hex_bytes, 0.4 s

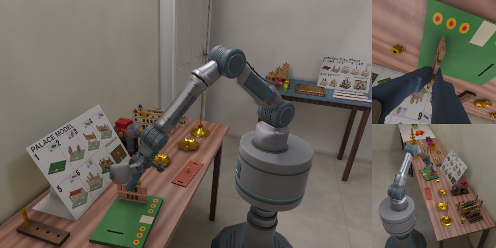R -192 690 883, -40 92 8, -20 0 -98, 5. Base. Camera 778, 1 43 90, 100 -3 0

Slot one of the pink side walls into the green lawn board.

8297FE8427F4811802FFF800800800
